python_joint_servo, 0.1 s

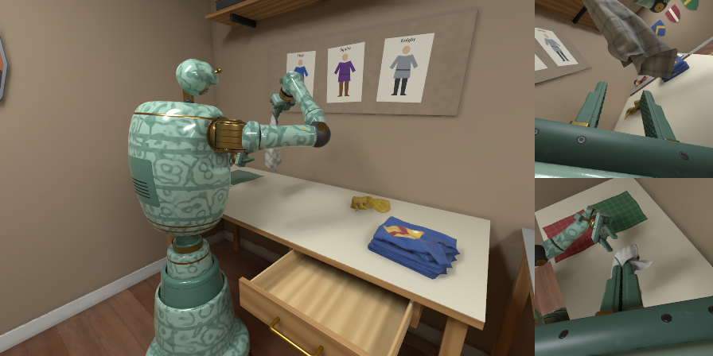R joints 90 37 -43 105 126 -102 27, 494 -86 1260, 31 68 -67, 94 -33 10, 1. L joints 35 4 8 72 144 -115 -94, 531 113 1025, 4 -96 26, -59 -23 -77, 43. Torso joints 331. Base. Camera -503 -886 1320, 72 63 -29, 65 -76 -1
right.servo_j([1.578, 0.641, -0.752, 1.841, 2.197, -1.778, 0.465])
right.gripper.move(0.001)
left.servo_j([0.616, 0.075, 0.138, 1.251, 2.511, -1.999, -1.637])
left.gripper.move(0.043)
torso.move(0.331)
base.move(0.000, 0.000, 0.000)

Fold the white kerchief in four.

right.servo_j([1.649, 0.606, -0.746, 1.791, 2.203, -1.757, 0.512])
right.gripper.move(0.000)
left.servo_j([0.646, 0.034, 0.157, 1.171, 2.579, -2.043, -1.727])
